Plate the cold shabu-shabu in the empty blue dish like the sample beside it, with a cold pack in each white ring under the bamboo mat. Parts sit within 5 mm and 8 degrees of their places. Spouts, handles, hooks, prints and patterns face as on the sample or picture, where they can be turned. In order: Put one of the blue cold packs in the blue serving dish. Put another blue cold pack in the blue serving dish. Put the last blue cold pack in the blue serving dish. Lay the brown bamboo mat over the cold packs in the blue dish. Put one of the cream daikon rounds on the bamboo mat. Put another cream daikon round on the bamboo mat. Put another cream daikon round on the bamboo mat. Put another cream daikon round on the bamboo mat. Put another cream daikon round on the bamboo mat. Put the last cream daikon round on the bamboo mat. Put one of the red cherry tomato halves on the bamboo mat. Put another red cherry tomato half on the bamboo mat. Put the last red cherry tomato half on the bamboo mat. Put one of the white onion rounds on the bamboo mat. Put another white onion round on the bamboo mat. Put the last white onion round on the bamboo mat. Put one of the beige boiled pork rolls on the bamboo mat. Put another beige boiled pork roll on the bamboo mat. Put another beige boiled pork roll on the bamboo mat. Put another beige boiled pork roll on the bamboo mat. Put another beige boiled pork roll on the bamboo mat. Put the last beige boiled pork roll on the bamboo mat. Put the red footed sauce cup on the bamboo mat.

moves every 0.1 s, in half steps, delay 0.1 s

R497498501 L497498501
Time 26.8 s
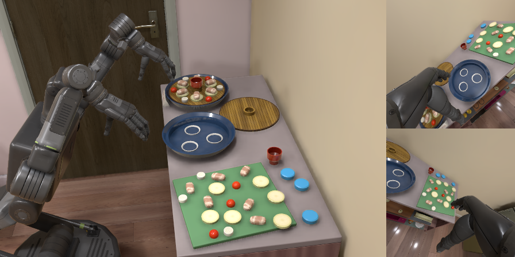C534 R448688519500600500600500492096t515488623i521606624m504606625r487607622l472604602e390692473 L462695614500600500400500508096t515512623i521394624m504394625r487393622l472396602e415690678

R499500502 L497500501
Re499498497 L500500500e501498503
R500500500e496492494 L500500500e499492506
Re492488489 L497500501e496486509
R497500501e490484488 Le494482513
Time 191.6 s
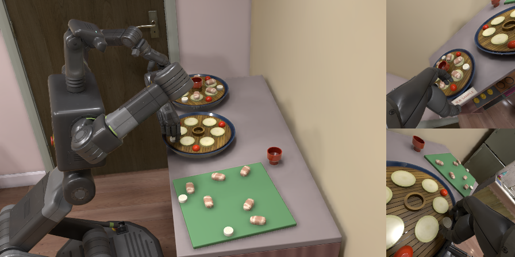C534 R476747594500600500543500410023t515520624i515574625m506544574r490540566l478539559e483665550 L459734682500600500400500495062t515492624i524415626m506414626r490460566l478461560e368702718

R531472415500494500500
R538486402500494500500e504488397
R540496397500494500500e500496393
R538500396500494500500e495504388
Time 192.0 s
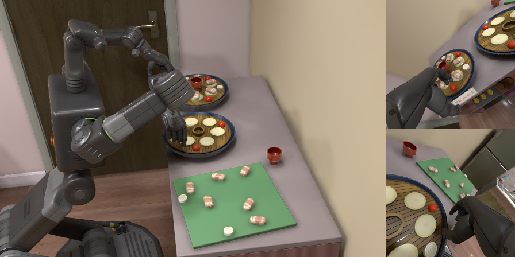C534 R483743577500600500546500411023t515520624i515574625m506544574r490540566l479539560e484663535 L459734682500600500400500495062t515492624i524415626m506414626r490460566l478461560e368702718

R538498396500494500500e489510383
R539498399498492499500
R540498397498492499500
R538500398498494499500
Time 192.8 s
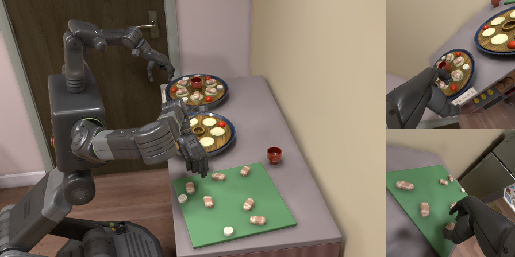C534 R501743532499600501555501417023t515520624i515574625m506544574r490540566l479539560e470675479 L459733682500600500400500495062t515492624i524415626m506414626r490460566l478461560e367702718

R539500399498494499500e438580409
R541498400498494499500e439592420
R542498398498494499500e436596430
R541498395498494499500e437586446
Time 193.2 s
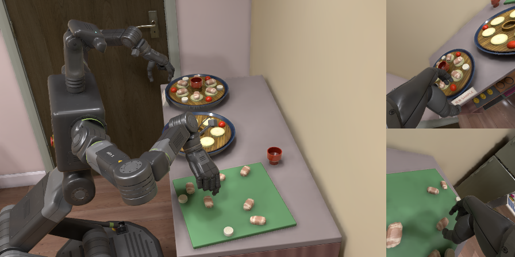C534 R509744511499600501559501420023t515520624i515574625m506544574r490540566l479539560e457694462 L459733682500600500400500495062t515492624i524415626m506414626r490460566l478461560e367702718

R540498397498494499500
R542498398499494497500
R537506409499494497500
R531518424498494499500
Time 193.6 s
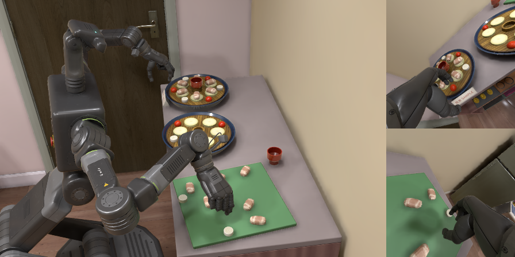C534 R516744492499600501562501422023t515520624i515574625m506544574r490540566l479539560e448704456 L459733682500600500400500495062t515492624i524415626m506414626r490460566l478461560e367702718

R521524448
R513524473
R504518491
R501508498
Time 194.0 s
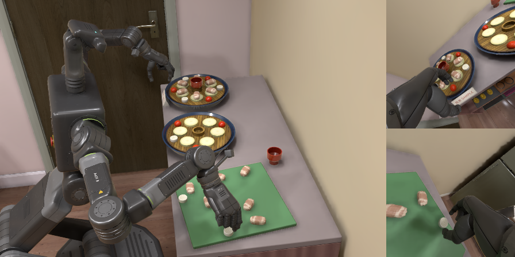C534 R520749482499600500564500423023t515520624i515574625m506544574r490540566l479539560e442710454 L459733681500600500400500495062t515492624i524415626m506414626r490460566l478461560e367702718

R501500503501500498500
hold
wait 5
R501498503
hold
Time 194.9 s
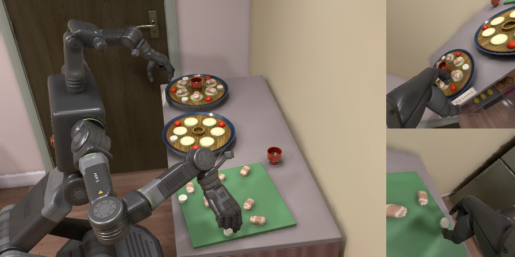C534 R520750483500600500564500423023t515520624i515574625m506544574r490540566l479539560e442710454 L459733681500600500400500495062t515492624i524415626m506414626r490460566l478461560e367702718

hold
hold
R498512499
R498524499
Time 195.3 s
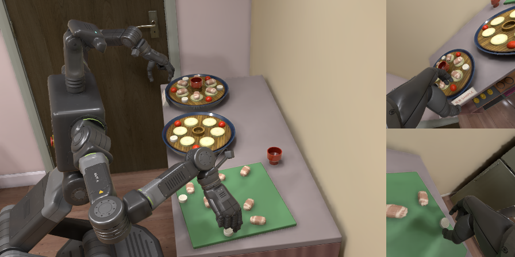C534 R520751483500600500564500423023t515520624i515574625m506544574r490540566l479539560e442710454 L459733682500600500400500495062t515492624i524415626m506414626r490460566l478461560e367702718

R500528500
R499524502
R499514502
hold
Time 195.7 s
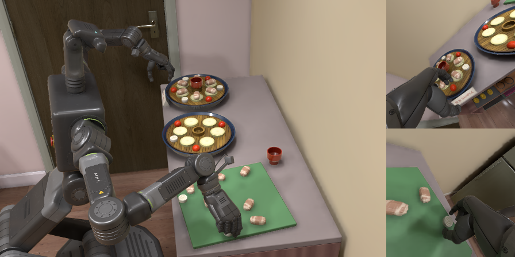C534 R520756483500600500564500423023t515520624i515574625m506544574r490540566l479539560e441711454 L459733681500600500400500495062t515492624i524415626m506414626r490460566l478461560e367702718

hold
Rt500502500i500498500
R500498500t500504500i500496500
hold
Rt500503500i500496500
Rt500503500i500496500
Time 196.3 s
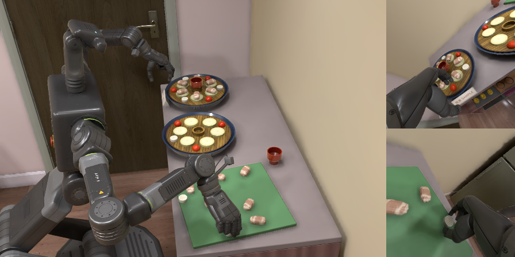C534 R520756483500600500564500423017t515524624i516569625m506544574r490540566l479539560e441711454 L459733682500600500400500495062t515492624i524415626m506414626r490460566l478461560e367702718

hold
Rt500500501i500499500
Rt500502500i500497500m500500498r500500498l500501498
R500496500m500500497r500500497l500500498
R500484500t500504499i500496499m500500497l500500497
R500470500i500496499m500500497r500501498l500500498
R501466503r500501498l500501498
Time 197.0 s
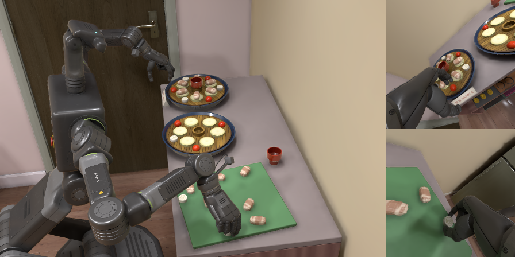C534 R520755483500600500564500423015t515525624i515567625m506544571r490540564l479539558e441711454 L459733681500600500400500495062t515492624i524415626m506414626r490460566l478461560e367702718

R499472502
R500484500
R500494500
hold
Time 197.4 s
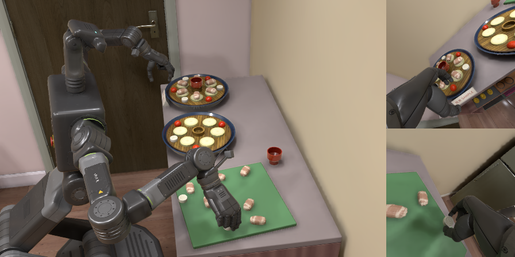C534 R520749483500600500564500423014t515526624i515567625m506544569r490541562l478540556e442710454 L459733682500600500400500495062t515492624i524415626m506414626r490460566l478461560e367702718

hold
hold
R500484509500498500500
R497470523500496500500
R494466553500492500500
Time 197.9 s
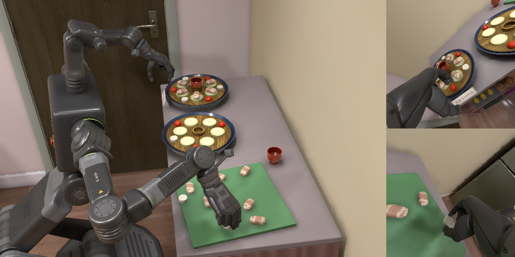C534 R520747485500600500565500424014t515526624i515567625m506544569r490541562l478540556e443709454 L459733681500600500400500495062t515492624i524415626m506414626r490460566l478461560e367702718

R490472582500490500500
R488482599500488500500
R488490606500486500500
R486496609499486502500
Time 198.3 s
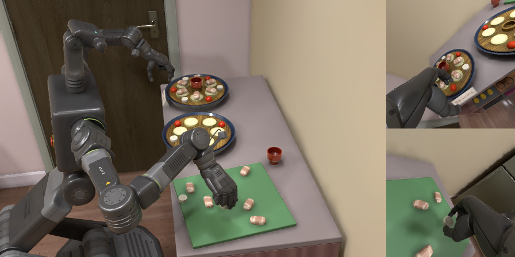C534 R518743504500600500571500430014t515526624i515567625m506544569r490541562l478540556e452701458 L459733682500600500400500495062t515492624i524415626m506414626r490460566l478461560e367702718

R486498609500486500500
R486498609502484501500
R487498607502484501500
R487498607502486501500
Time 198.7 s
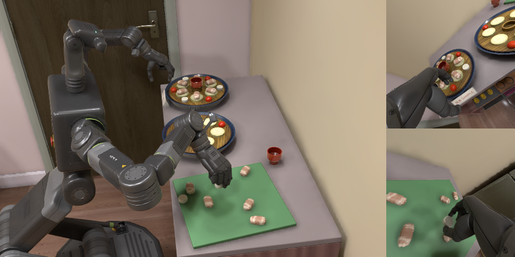C534 R515742527500600500579500438014t515526624i515567625m506544569r490541562l478540556e466691469 L459733682500600500400500495062t515492624i524415626m506414626r490460566l478461560e367702718

R487498607500486500500
R487498607500486500500e561460580
R487498607502484501500e554460585
R485498606502484501500
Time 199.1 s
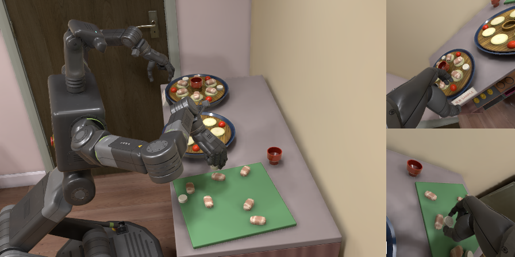C534 R512743550500600500585500447014t515526624i515567625m506544569r490541562l478540556e479683486 L459734682500600500400500495062t515492624i524415626m506414626r490460566l478461560e368702718

R485498606500486500500
R485498606500486500500
R487498607503486499500
R486498605503486499500
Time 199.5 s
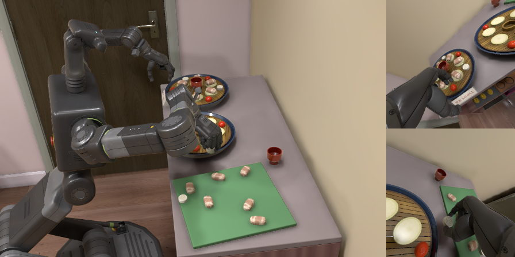C534 R510742570500600499589500455014t515526624i515567625m506544569r490541562l478540556e487679502 L459734682500600500400500495062t515492624i524415626m506414626r490460566l478461560e368702718

R487498603502486501500
R486498605500484500500e513488598
R486498605500484500500
R486498605503486499500
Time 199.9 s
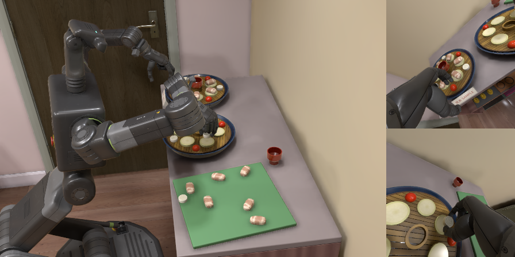C534 R506743595499600499594500466014t515526624i515567625m506544569r490541562l478540556e492677528 L459734682500600500400500495062t515492624i524415626m506414626r490460566l478461560e368702718

R486498605503486499500
R485500602501486498500
R486504605500484500500
R487512598502486501500
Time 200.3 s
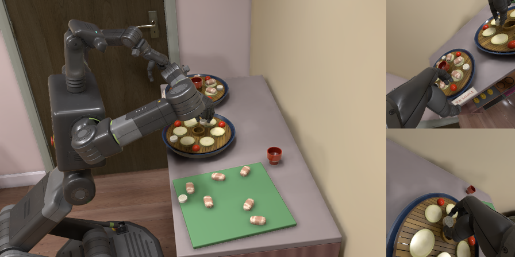C534 R503743618499600499597500476014t515526624i515567625m506544569r490541562l478540556e491679548 L459734682500600500400500495062t515492624i524415626m506414626r490460566l478461560e368702718

R488520586503488499500
R490528560503492499500
R495528533501494498500
R496522512
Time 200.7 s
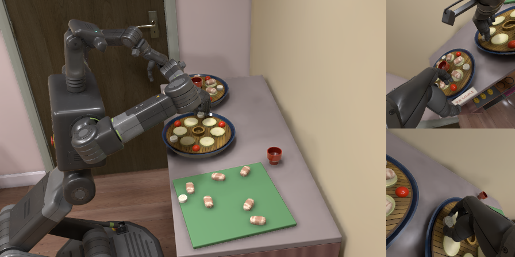C534 R502749632500600499598500482014t515526624i515567625m506544569r490541562l478540556e489683560 L459734682500600500400500495062t515492624i524415626m506414626r490460566l478461560e368702718

R499512502
R499504497
R499500497
hold
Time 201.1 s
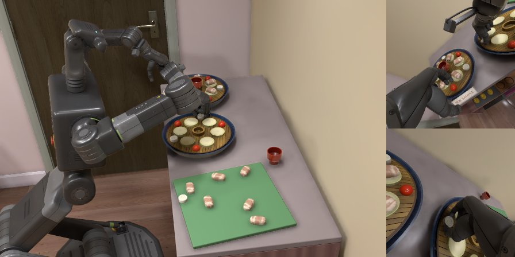C534 R502751633500600500599500483014t515526624i515567625m506544569r490541562l478540556e489684561 L459734682500600500400500495062t515492624i524415626m506414626r490460566l478461560e368702718

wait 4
R498498495
R496498494
hold
hold
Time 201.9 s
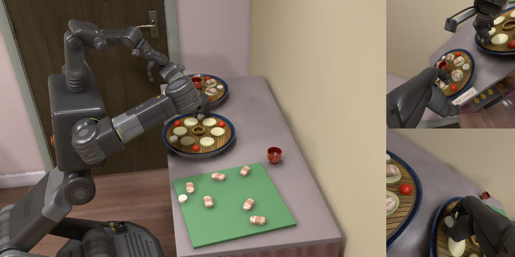C534 R501751632500600500599500483014t515526624i515567625m506544569r490541562l478540556e489684560 L459734682500600500400500495062t515492624i524415626m506414626r490460566l478461560e368702718

hold
Ri500498500
Rt500499500i500502500m500500502r500500502l500500501
Rt500495500i500505500r500499503l500500502
Rt500494500i500506500m500500502r500499503
Ri500505500m500500502r500500502l500500502
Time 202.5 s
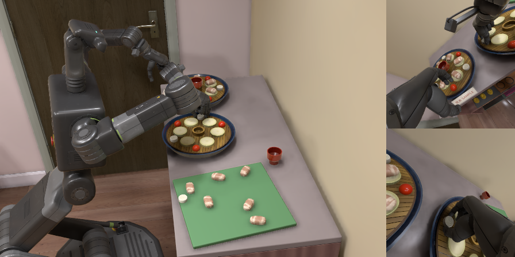C534 R501751632500600500599500483018t515523624i515570625m506544571r490540564l478540557e489684560 L459734682500600500400500495062t515492624i524415626m506414626r490460566l478461560e368702718

Rm500500502r500500502
Rm500500502
Rm500500502
R498488495502502501500l501499501
R498474490
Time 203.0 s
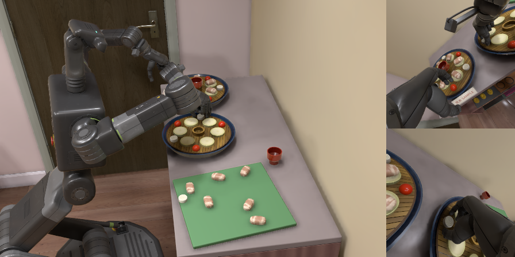C534 R501751632500600500599500483023t515520624i515574625m506543574r490540566l478540559e489684560 L459734682500600500400500495062t515492624i524415626m506414626r490460566l478461560e368702718

R496462467500510500500
R490456435500522500500
R486462408500532500500
R484476394500538500500
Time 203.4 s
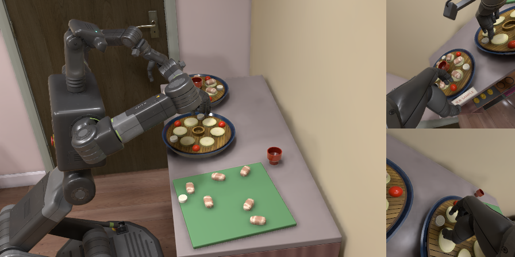C534 R500743623500600501596500472024t515520624i515574625m506543574r490540566l479539560e490679552 L459734682500600500400500495062t515492624i524415626m506414626r490460566l478461560e368702718

R483490386500540500500e501468436
R483496386497540501500e486444439
R483498386497540501500e478438442
R482498388499540502500e474444440
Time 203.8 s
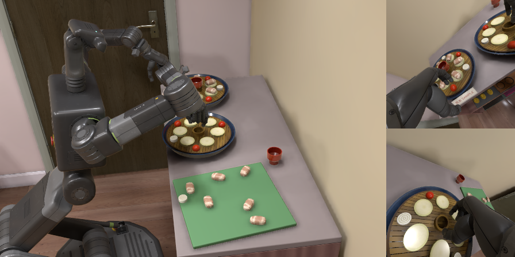C534 R497741600500600500584500446024t515520624i515574625m506543574r490540566l479539560e488669538 L459734682500600500400500495062t515492624i524415626m506414626r490460566l478461560e368702718

R481498386499540502500e480462432
R482500384499540502500e486480426
R484498385499540502500
R483498386498540499500
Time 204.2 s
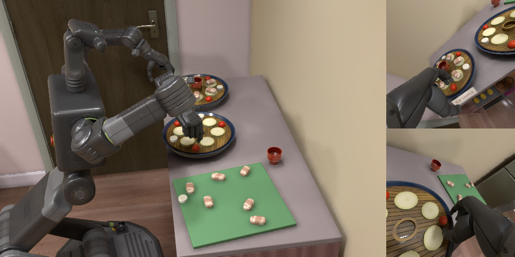C534 R493741577500600501566501424024t515520624i515574625m506543574r490540566l479539560e484664521 L459734682500600500400500495062t515492624i524415626m506414626r490460566l478461560e368702718

R483500386498540499500
R483500386497540501500
R483500386499540502500
R483500386499540502500e462516401
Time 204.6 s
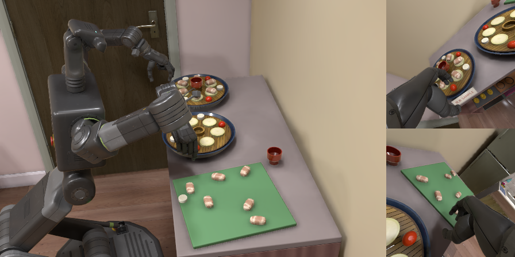C534 R490741553500600500541500409024t515520624i515574625m506543574r490540566l479539560e480667501 L459734682500600500400500495062t515492624i524415626m506414626r490460566l478461560e367702718

R483502386499540502500
R482506388498540499500
R484516398498536499500
R486526412497532501500
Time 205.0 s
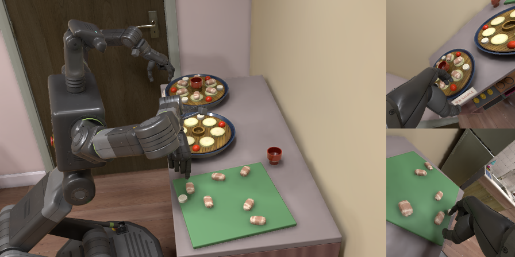C534 R487742533500600501517501402024t515520624i515574625m506543574r490540566l479539560e473671485 L459734682500600500400500495062t515492624i524415626m506414626r490460566l478461560e367702718

R492532440497522501500
R496530467498512499500
R497522487
R499510497
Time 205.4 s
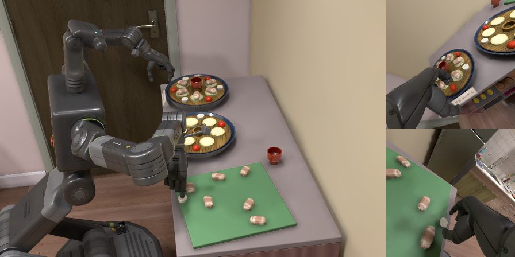C534 R485749519500600500500500400024t515520624i515574625m506543574r490540566l479539560e467682473 L459733682500600500400500495062t515492624i524415626m506414626r490460566l478461560e367702718

R500502500500500500500
R500498500
hold
hold
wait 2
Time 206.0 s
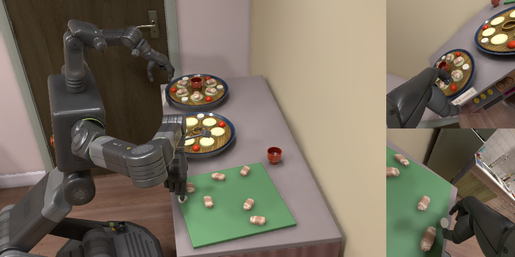C534 R485750519500600500500500400024t515520624i515574625m506543574r490540566l479539560e467682473 L459733682500600500400500495062t515492624i524415626m506414626r490460566l478461560e367702718

R502500501
hold
hold
R500498500
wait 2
R500512500
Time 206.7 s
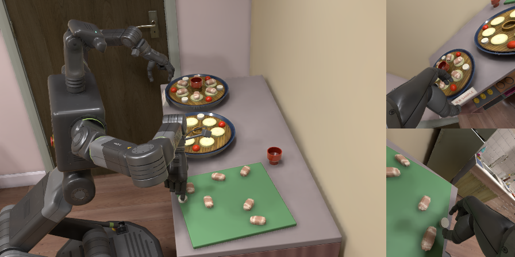C534 R485750519500600500500500400024t515520624i515574625m506543574r490540566l479539560e467682473 L459733682500600500400500495062t515492624i524415626m506414626r490460566l478461560e367702718

R500524500
R498528499
R498522499
R498512499
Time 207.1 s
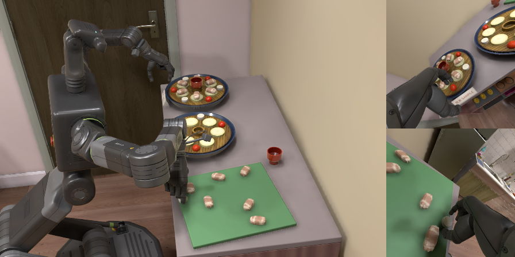C534 R485754519500600500500500400024t515520624i515574625m506543574r490540566l479539560e469683474 L459734682500600500400500495062t515492624i524415626m506414626r490460566l478461560e367702718

R500504500
R500500500
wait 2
Rt500505500i500496500
hold
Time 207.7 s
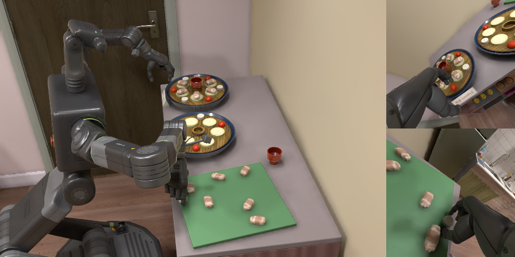C534 R485756519500600500500500400022t515520624i515573625m506543574r490540566l479539560e469684474 L459733682500600500400500495062t515492624i524415626m506414626r490460566l478461560e367702718

Ri500496500
Rt500503500i500496500
Rt500501500i500498500m500500499r500500499
Rt500502500i500497500m500500498r500500498l500500498
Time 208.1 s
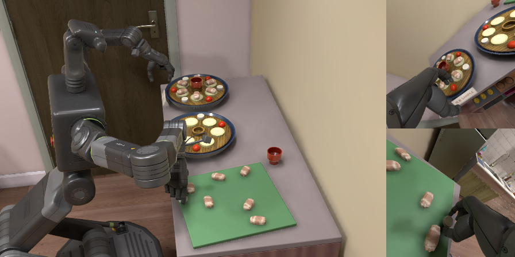C534 R485756519500600500500500400016t515525624i515569625m506543574r490540566l479539559e469684474 L459733682500600500400500495062t515492624i524415626m506414626r490460566l478461560e367702718

Rt500499500i499500500m499500500r500500499l500500501
Rt500503499i500496499m500500499r500500499l500500499
R500492500m500500498r500501498l500500499
R500478500t500503500m500500497l500500498
R500468500m500500497r500501498l500501498
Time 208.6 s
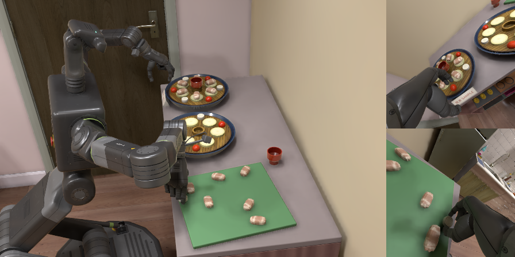C534 R485755519500600500500500400014t515526624i515567625m506543572r490541564l479539558e469683474 L459734682500600500400500495062t515492624i524415626m506414626r490460566l478461560e367702718

R498468499r500500498
R498478499
R499490497l500500499
Ri500497500
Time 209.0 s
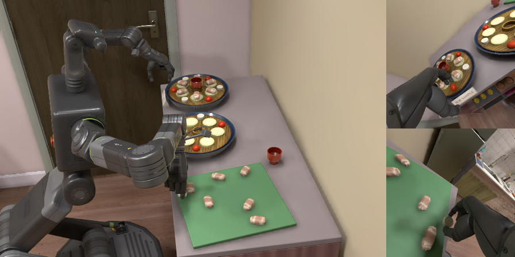C534 R485749519500600500500500400014t515525624i515567625m506543570r490541562l478540556e467682473 L459733682500600500400500495062t515492624i524415626m506414626r490460566l478461560e367702718

hold
Rt500503499
Rt500504499i500496499
hold
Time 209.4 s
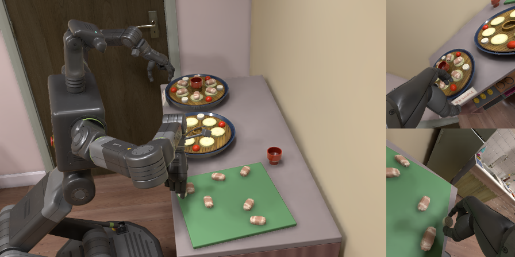C534 R485749519500600500500500400014t515526624i515567625m506543570r490541562l478540556e467682473 L459733682500600500400500495062t515492624i524415626m506414626r490460566l478461560e367702718

hold
R504486506500502500500
R509472518500504500500
R521466544500510500500
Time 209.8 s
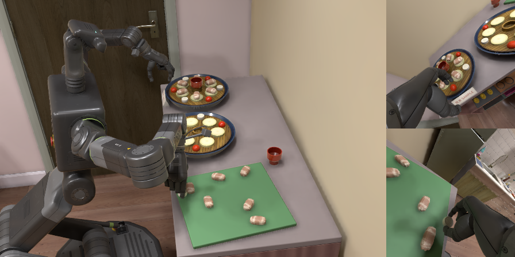C534 R486747520500600500499500400013t515526624i515566625m506543570r490541562l478540556e468680475 L459733682500600500400500495062t515492624i524415626m506414626r490460566l478461560e367702718

R532470570500516500500
R541480588500522500500e555454597
R545490594500524500500e553464605
R547496595502522501500e547478602
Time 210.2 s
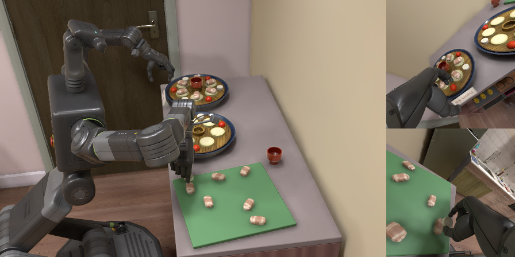C534 R493742535500600500486500401013t515526624i515566625m506543570r490541562l478540556e479671493 L459733682500600500400500495062t515492624i524415626m506414626r490460566l478461560e367702718

R547498595502522501500
R547498595501524498500
R546500592501524498500
R546500592501524498500
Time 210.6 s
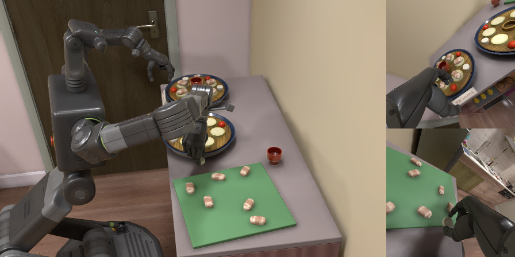C534 R502742553500600499472499404013t515526624i515566625m506543570r490541562l478540556e486670510 L459734682500600500400500495062t515492624i524415626m506414626r490460566l478461560e367702718

R545498594503524499500
R545500594503522499500
R546504592501522498500
R543514584501522498500e508536605
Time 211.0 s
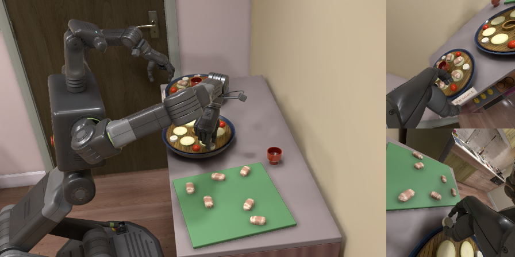C534 R512743576499600500454500411013t515526624i515566625m506543570r490541562l478540556e491676537 L459734682500600500400500495062t515492624i524415626m506414626r490460566l478461560e367702718

R538522572500518500500e501540592 Le500502500
R526528551501512498500
R513528527501508498500
R507522508
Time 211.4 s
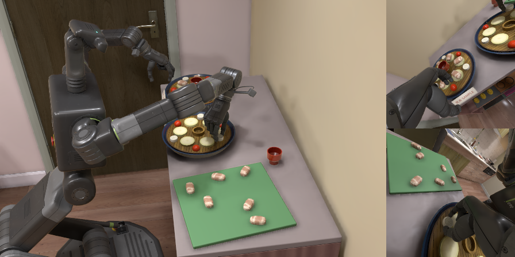C534 R519747590499600499444499417013t515526624i515566625m506543570r490541562l478540556e491683550 L459734682500600500400500494062t515492624i524415626m506414626r490460566l478461560e368702718

R503514499
hold
hold
hold
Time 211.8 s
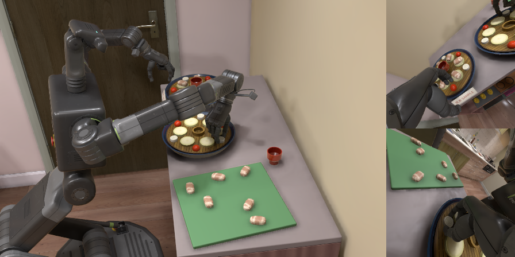C534 R520751591500600500443499418013t515526624i515566625m506543570r490541562l478540556e492686552 L459734682500600500400500495062t515492624i524415626m506414626r490460566l478461560e368702718

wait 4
R497498496
hold
hold
hold
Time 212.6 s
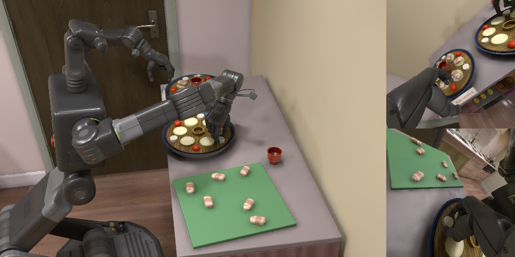C534 R520751591500600500443500418013t515526624i515566625m506543570r490541562l478540556e492685552 L459734682500600500400500495062t515492624i524415626m506414626r490460566l478461560e368702718

Rt500503500i500498500
Rt500499500i500502500m500500502r500500502l501500501
Rt500495500i500506500l501499503
Rt500494500i500506500m500500502
Ri500505500m500500502r500500502l500500502
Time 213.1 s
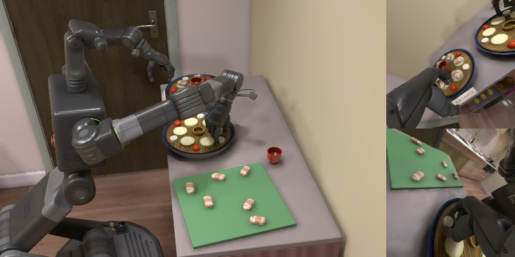C534 R520751591500600500443500418020t515522624i515571625m506543571r490541564l479539558e492685552 L459734682500600500400500495062t515492624i524415626m506414626r490460566l478461560e368702718

Rm500500502l500500501
Rm500500502r500500502l500500501
hold
R498492495
R498480490
R496468473500496500500
